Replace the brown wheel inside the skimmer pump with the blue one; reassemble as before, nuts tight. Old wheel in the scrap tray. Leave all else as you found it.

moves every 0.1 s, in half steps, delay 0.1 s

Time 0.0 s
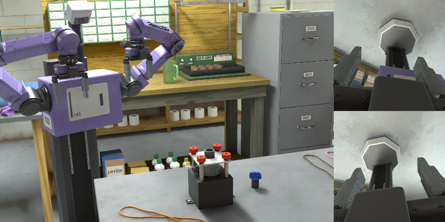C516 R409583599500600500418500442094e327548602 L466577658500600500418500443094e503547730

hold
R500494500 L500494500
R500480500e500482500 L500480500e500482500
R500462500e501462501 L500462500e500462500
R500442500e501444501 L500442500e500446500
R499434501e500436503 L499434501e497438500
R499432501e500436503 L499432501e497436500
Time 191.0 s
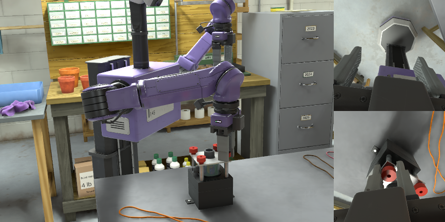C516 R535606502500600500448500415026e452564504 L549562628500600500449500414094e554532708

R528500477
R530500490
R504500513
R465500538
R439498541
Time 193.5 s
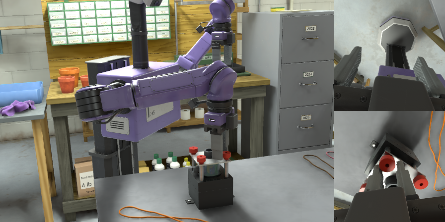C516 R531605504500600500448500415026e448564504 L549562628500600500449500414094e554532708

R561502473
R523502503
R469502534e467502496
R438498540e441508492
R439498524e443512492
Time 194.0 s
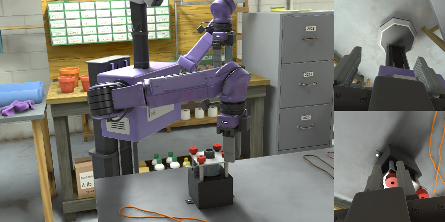C516 R538606501500600500448500415027e454563505 L550563627500600500449500414094e554532708

R477498494e482510496
R531500463
R561502459
R559502471
R521502504
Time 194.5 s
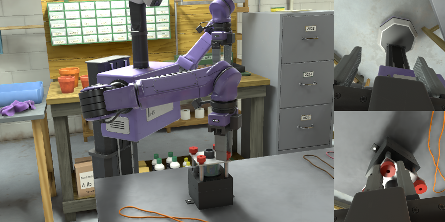C516 R535605502500600501448500414027e452564504 L549562629500600500449500414094e554532708

R469500534
R439498541
R441496523
R469498500
R506500477e507508499
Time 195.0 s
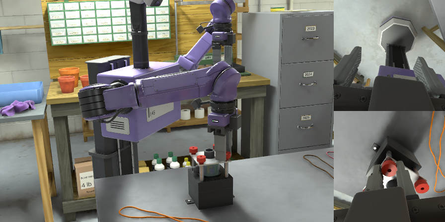C516 R532606504500600500448500415026e449563504 L549562628500600500449500414094e554532708

R527502476
R530502481
R518502490
hold
hold
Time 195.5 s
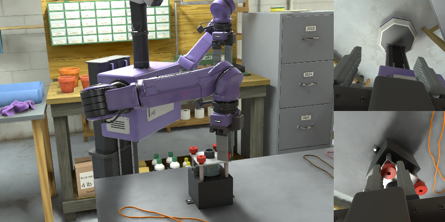C516 R535606502500600500448500415027e451564504 L550562628500600500449500414094e554532708

hold
hold
R514502486
R527502473
R532500481
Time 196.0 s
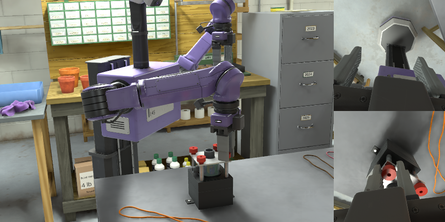C516 R535606502500600500448500415027e452564504 L549562628500600500449500414094e554532708

R524500498
R486500526
R448500544
R437498533
R453498513e456514493
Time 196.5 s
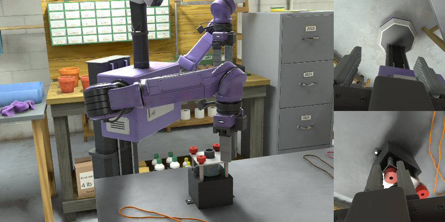C516 R536606501500600500448500415027e453563504 L550563627500600500449500414094e554532708

R504498479
R548502457
R563504464
R545504486
R494502520
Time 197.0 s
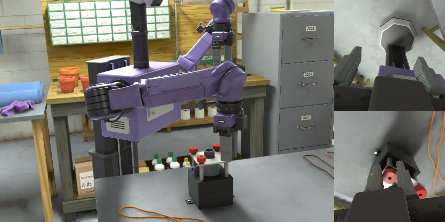C516 R538606500500600501448500415026e453563504 L550562628500600500449500414094e554532708

R449498543
R438496534
R451498513
R489498489e491508497
R521502473
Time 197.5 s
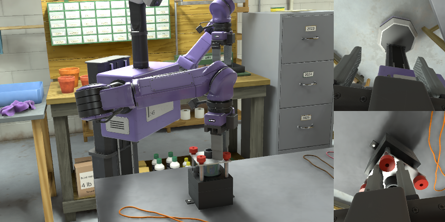C516 R531606504500600500448500415026e448563504 L549562628500600500449500414094e554532708

R539502466
R544502467
R535502481
R523502497
R501502510
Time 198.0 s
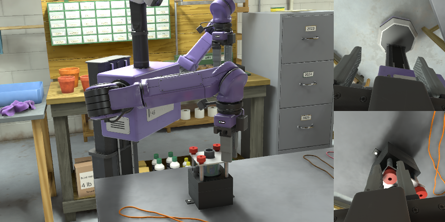C516 R537606500500600501448501415027e454563504 L549562628500600500449500414094e554532708

R483500520
R469498526
R462498527
R466498514
R477498500
